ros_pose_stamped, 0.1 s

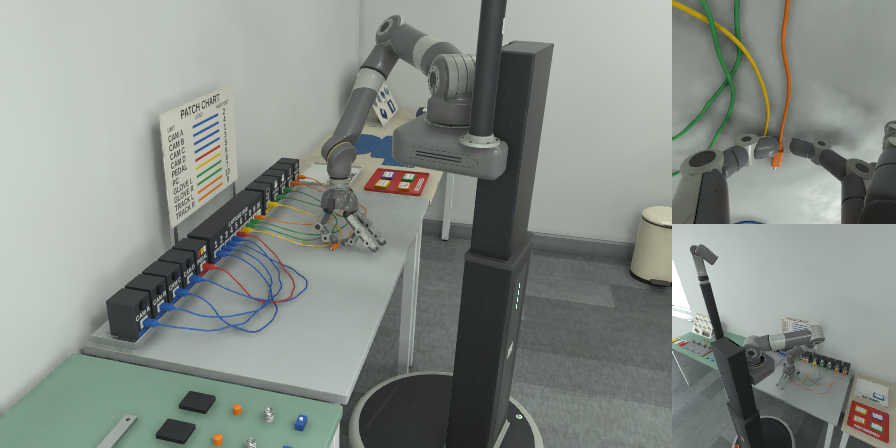R 378 14 9, -8 10 -99, -99 -11 7, 12, tips 0 -19 158, 30 125 157, 0 17 160, -30 122 159. Base. Camera -461 1521 820, 45 -80 -40, -87 -50 1
pose: {position: {x: 0.3783, y: 0.0140, z: 0.0092}, orientation: {x: -0.744, y: 0.666, z: 0.061, w: 0.010}}
gripper: {position: 0.0124}
thumb: {thumb_x: 0.0000, thumb_y: -0.0189, thumb_z: 0.1580}
index: {index_x: 0.0303, index_y: 0.1246, index_z: 0.1569}
middle: {middle_x: 0.0000, middle_y: 0.0167, middle_z: 0.1598}
ring: {ring_x: -0.0303, ring_y: 0.1222, ring_z: 0.1592}
base: {forward: 0.0000, left: 0.0000, turn_left: 0.000}

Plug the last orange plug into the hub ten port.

pose: {position: {x: 0.3792, y: 0.0145, z: 0.0041}, orientation: {x: -0.744, y: 0.666, z: 0.061, w: 0.010}}
thumb: {thumb_x: 0.0000, thumb_y: -0.0190, thumb_z: 0.1583}
index: {index_x: 0.0303, index_y: 0.1244, index_z: 0.1570}
middle: {middle_x: 0.0000, middle_y: 0.0171, middle_z: 0.1598}
ring: {ring_x: -0.0303, ring_y: 0.1260, ring_z: 0.1554}
